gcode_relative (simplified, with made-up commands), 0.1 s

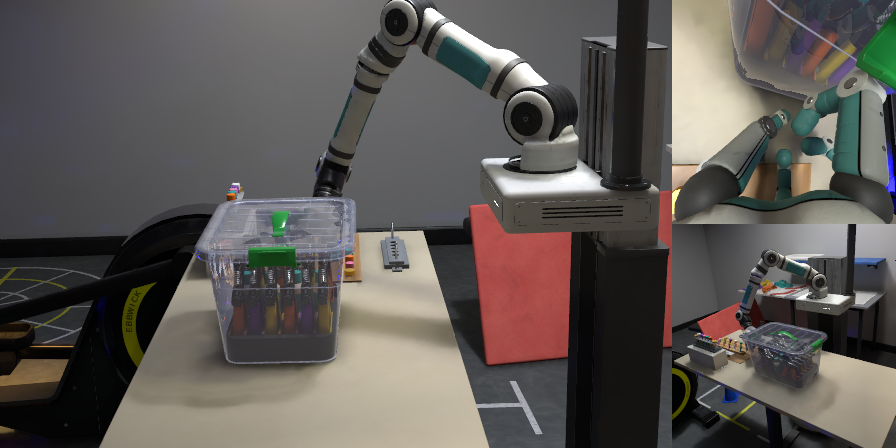R 539 -140 80, 24 72 -65, 84 -49 -23, 20, tips 0 0 147, 24 -7 108, 16 22 109, -16 22 109, -26 -8 108. Base. Camera 451 1944 718, 1 -97 -26, -100 0 -3

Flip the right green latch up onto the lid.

G91 G1 X0.0 Y-3.8 Z3.7 A0.0 B0.0 C0.0 S20.4
